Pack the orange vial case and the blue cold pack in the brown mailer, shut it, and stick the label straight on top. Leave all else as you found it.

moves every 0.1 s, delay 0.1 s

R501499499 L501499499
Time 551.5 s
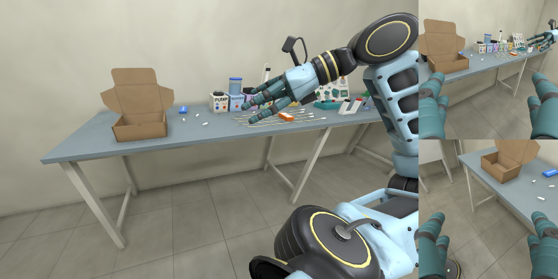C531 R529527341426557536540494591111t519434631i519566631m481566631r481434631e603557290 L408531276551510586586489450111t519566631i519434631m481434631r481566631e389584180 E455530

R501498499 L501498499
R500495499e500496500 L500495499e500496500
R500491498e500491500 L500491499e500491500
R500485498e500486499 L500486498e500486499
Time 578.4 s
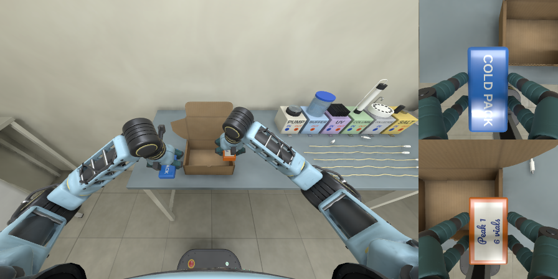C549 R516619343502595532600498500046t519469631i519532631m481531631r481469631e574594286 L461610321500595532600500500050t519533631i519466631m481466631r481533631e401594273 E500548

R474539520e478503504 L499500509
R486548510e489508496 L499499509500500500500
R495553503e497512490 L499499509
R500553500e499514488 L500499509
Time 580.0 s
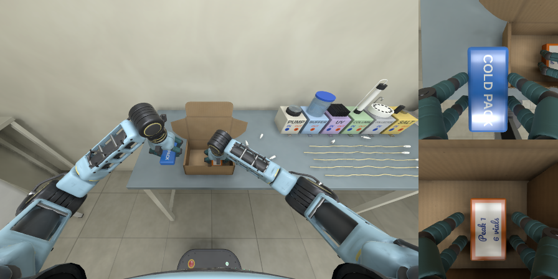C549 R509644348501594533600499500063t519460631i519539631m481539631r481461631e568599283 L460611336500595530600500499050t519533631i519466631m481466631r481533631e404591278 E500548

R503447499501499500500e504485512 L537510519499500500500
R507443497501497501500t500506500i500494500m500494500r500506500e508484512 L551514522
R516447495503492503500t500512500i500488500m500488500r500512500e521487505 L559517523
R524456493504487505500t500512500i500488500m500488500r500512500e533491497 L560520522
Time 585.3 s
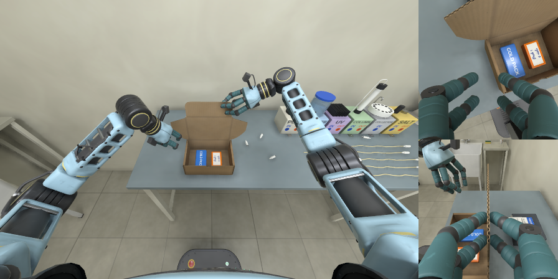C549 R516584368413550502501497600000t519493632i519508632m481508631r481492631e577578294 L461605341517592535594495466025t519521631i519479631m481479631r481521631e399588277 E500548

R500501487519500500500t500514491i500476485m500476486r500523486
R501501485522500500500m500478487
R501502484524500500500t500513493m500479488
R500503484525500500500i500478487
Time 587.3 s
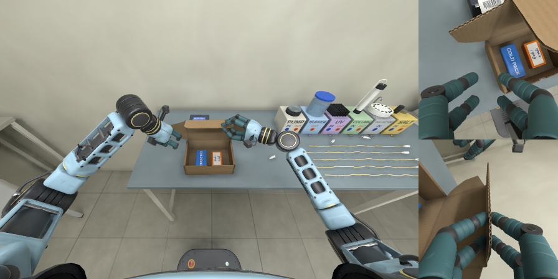C549 R516595353414507550500401514000t519494630i519508631m481506630r481492630e588611255 L461605342517592535594495466025t519521631i519479631m481479631r481521631e399588278 E500548

R500513500525500499500 L498492504501507499500
R500513501525500500500 L497489507502509498500
R500513502526501500500 L496487508502511498500
R500513502526501500500 L496487509502512498500
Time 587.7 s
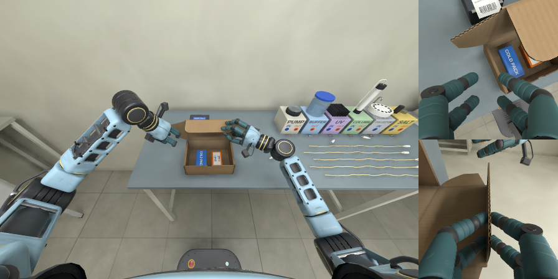C549 R516598353414492550500401484000t519494630i519508631m481506630r481493630e579616251 L460602344522591535590494457025t519521631i519479631m481479631r481521631e398587278 E500548

R500512503524501500500i500475486 L496487509502512498500
R500510503520500500500 L497488509502512498500e496491503
Rt500506498i500487494m500489495r500512494 L497488509502512498500e497492503
R500501501501500500500t500501500i500501500m500499500r500499500 L497489509503512498500
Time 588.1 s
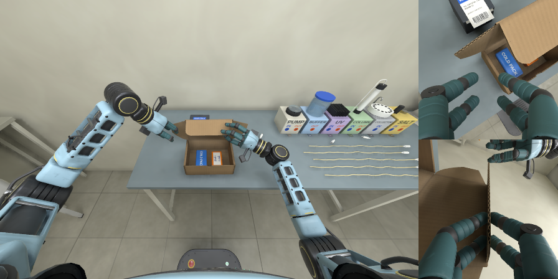C549 R516601354414480547500408461000t519494630i519508631m481506631r481492630e572618252 L459598347529590533583493444025t519521631i519479631m481479631r481521631e398584279 E500548

R500496500490500500500t500498500i500502500m500502500r500498500 L497490509503512498500
R500492500482500500500t500496500i500504500m500504500r500496500 L497491509502512498500
R500490500477500500500t500489500i500509499m500511499r500489500 L497491509502512498500
R500489500475500500500t500489500i500511499m500513499 L496492509502512498500
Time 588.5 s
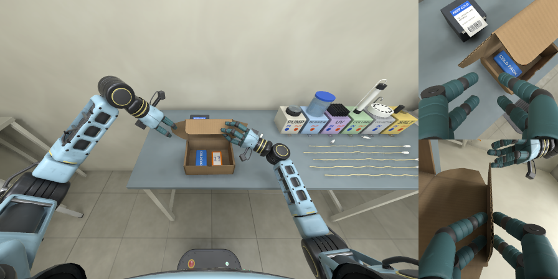C549 R516599354414488549500403476009t519489630i519515631m481512631r481488631e576616252 L458595350536588530574493433025t519521631i519479631m481479631r481521631e398583280 E500548

R502488500475500500500t500492500i500509499 L496493509502512498500
R505488499475500500500i500506499m500504500 L496493509503512498500
R509487497475500500500t500498501 L497494509503512498500
R513486496475500500500i500500499 L497494508503512498500
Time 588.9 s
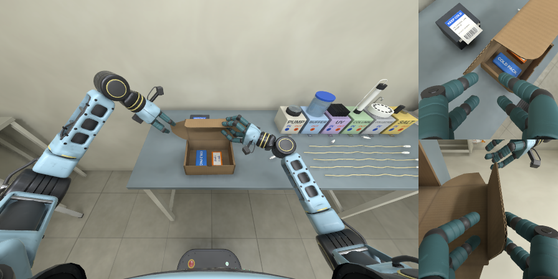C549 R517596354414503551500400506028t519481631i519525631m481521631r481480631e586612254 L457593353542587527563493423025t519521631i519479631m481479631r481521631e398581281 E500548

R517484494475500500500i500498500 L497496508502512498500
R520483494475500500500i500497500 L497496508502512498500
R522482495475500500500i500496501e527476512 L497497509502512498500
R522481496475500500500e524475513 L497498509502512498500
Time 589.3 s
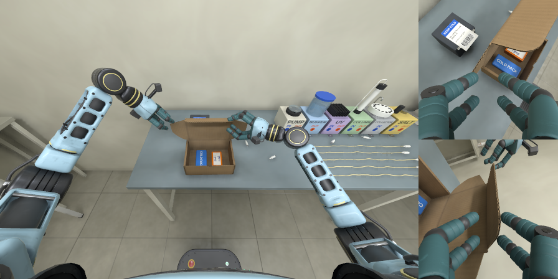C549 R523591352414518548500406534027t519480631i519523631m481520631r481480631e596605257 L456591357548585522551494414025t519521631i519479631m481479631r481521631e400580283 E500548

R522484499475501499500i500497501e520475516 L496499509502512498500
R520488503476502497500i500498500e515476518 L497499509503512498500
R517494507476503496500 L496500509503512498500
R515500510477504494500 L496501509503512498500
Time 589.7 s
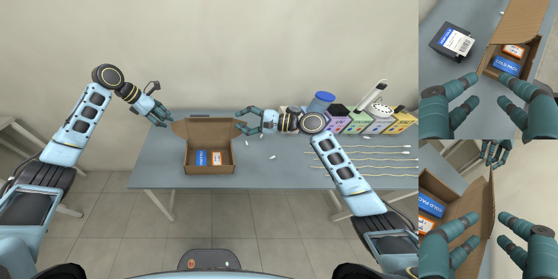C549 R530587353415533542499420560024t519480631i519521631m481520631r481480631e602596263 L455591360553583517538495408025t519521631i519479631m481479631r481521631e402579285 E500548

R514504512477504493500 L496501509502512498500
R513505513477505492500 L497502508502512498500
R513506513477505491500 L497503508502512498500
R513506513477505491500 L497504509502512498500
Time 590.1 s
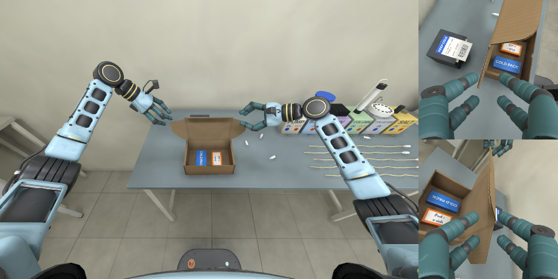C549 R535589357421550535497439579024t519480631i519520631m481520631r481480631e602590270 L454592363557581511525496403025t519521631i519479631m481479631r481521631e405577288 E500548

R513506513477504491500 L496504509503512498500
R513506513477505491500 L496504509503512498500
R512506513478505491500 L497505508503512498500
R512506513478505491500 L497506508502512498500
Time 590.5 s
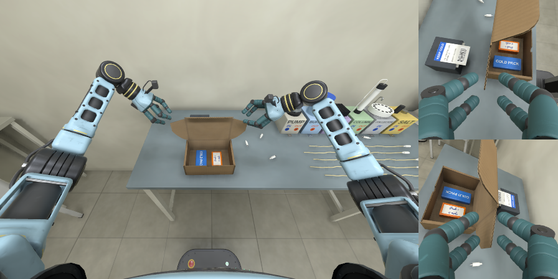C549 R540592362428566523496463593024t519480631i519520631m481520631r481480631e598583280 L453594366560580505510498401025t519521631i519479631m481479631r481521631e409574291 E500548

R512506513478505492500 L498506507502510499500
R513506513478505492500 L498504505501508499500
R511505511479504492500 L498502503
R509504509483503493500 L499501500501502500500
